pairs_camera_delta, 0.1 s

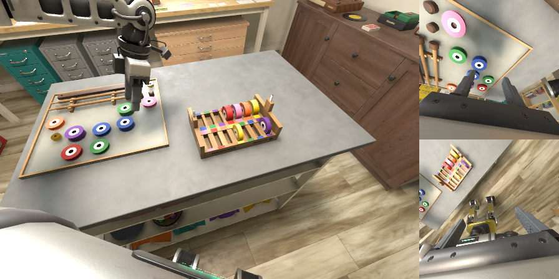R 225 -132 47, 0 62 79, 96 22 -17, 110. L -216 -110 487, -31 76 58, 51 64 -57, 60. Base. Head 16 52. Camera 429, 0 -62 -79

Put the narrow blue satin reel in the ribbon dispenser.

R: position x=+0 y=+0 z=+0 | L: position x=-59 y=+14 z=+10 rotation rx=-6.0 ry=-11.0 rz=+6.2 | head pan=-0.1 tilt=-0.2
